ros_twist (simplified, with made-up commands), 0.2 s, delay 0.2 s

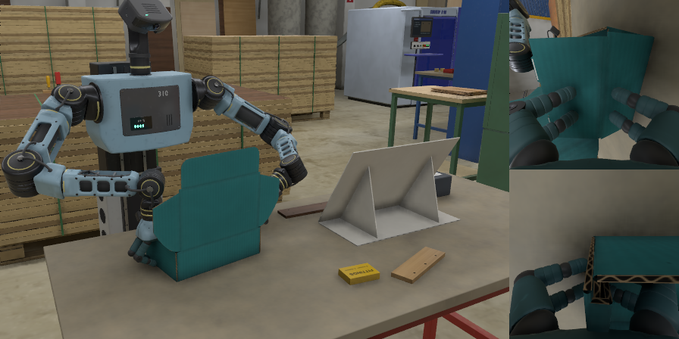R 419 -158 798, 1 -2 -100, -1 100 -2, 10, tips 19 -13 109, 19 13 109, -19 13 109, -19 -13 109. L 450 94 892, 1 -90 -44, -1 44 -90, 41, tips 19 28 113, 19 -29 114, -19 -29 113, -19 28 113. Base. Camera 1470 -635 1388, -76 58 -28, 61 80 0

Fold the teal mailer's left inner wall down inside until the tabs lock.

right_twist: {linear: {x: 0.000, y: 0.000, z: 0.000}, angular: {x: 0.00, y: 0.00, z: 0.00}}
right_gripper: {position: 0.006}
right_thumb: {thumb_x: 0.000, thumb_y: 0.000, thumb_z: 0.000}
right_index: {index_x: 0.000, index_y: 0.000, index_z: 0.000}
right_middle: {middle_x: 0.000, middle_y: 0.000, middle_z: 0.000}
right_ring: {ring_x: 0.000, ring_y: 0.000, ring_z: 0.000}
left_twist: {linear: {x: -0.003, y: -0.022, z: -0.019}, angular: {x: 0.71, y: 0.02, z: 0.00}}
left_gripper: {position: 0.031}
left_thumb: {thumb_x: 0.000, thumb_y: 0.049, thumb_z: 0.019}
left_index: {index_x: 0.000, index_y: -0.072, index_z: 0.020}
left_middle: {middle_x: 0.000, middle_y: -0.073, middle_z: 0.033}
left_ring: {ring_x: 0.000, ring_y: 0.080, ring_z: 0.032}
cmd_vel: {linear: {x: 0.000, y: 0.000}, angular: {z: 0.00}}
